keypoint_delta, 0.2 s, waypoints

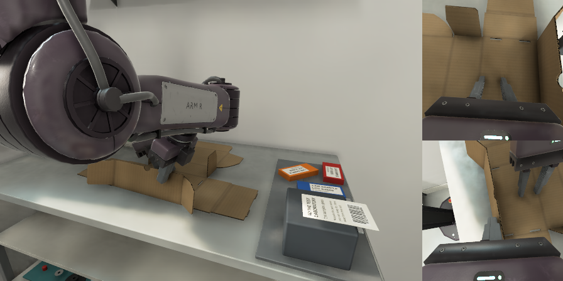R -119 277 516, -38 91 19, 50 3 86, 0. L -135 325 650, 46 86 -22, -43 0 -90, 35. Base. Camera 1123, 0 33 94, 100 0 0

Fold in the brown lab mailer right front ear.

R497498470495499499507504500 L500508498496501497500502505 B500500500
